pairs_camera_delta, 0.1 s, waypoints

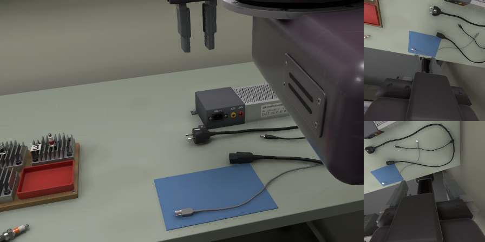R 347 -204 690, 6 87 48, 100 -9 4, 94. L 27 -137 664, 6 88 48, 97 -15 17, 32. Camera 494, -6 -87 -48

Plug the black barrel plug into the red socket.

R: position x=+0 y=+0 z=+1 rotation rx=+0.0 ry=+0.0 rz=+0.1 | L: position x=+45 y=+33 z=+55 rotation rx=-0.4 ry=-13.0 rz=-7.4
